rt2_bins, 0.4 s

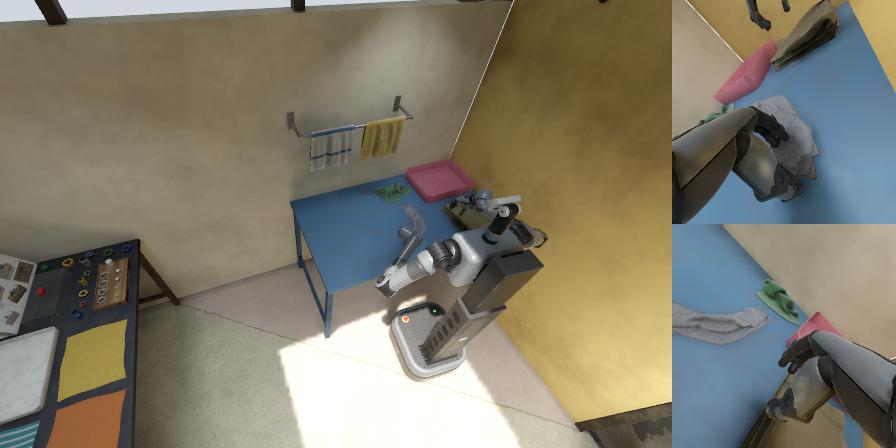R 484 -224 155, 0 -1 -100, 95 32 -1, 50, tips 17 13 123, 27 80 125, 6 80 125, -16 80 121. L 417 106 24, 6 -7 -100, -64 76 -9, 60, tips 17 -8 123, 27 -84 124, 6 -85 124, -16 -85 121. Base. Camera -526 925 1469, 62 -21 -75, -28 -96 5

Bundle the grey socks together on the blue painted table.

0 128 128 128 128 128 128 121 128 128 128 128 128 128 128 128 128 128 128 128 128 127 123 127 127 128 98 128 127 128 128 128 128 128 128 128 128 128 128 128 128 128
